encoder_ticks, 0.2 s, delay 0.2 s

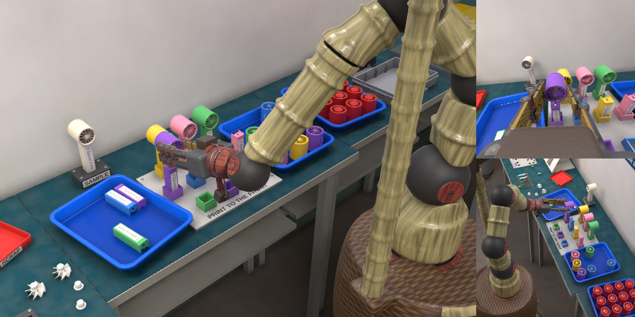R joints -71 -11 47 109 -105 58 146, 420 428 958, 93 19 -31, 19 -98 -4, 47. Torso joints 52. Base. Camera -565 781 1660, 72 -38 -58, -47 -88 -1
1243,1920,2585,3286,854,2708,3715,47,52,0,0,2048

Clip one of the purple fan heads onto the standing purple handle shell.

1237,1947,2621,3271,807,2741,3749,37,52,0,0,2048
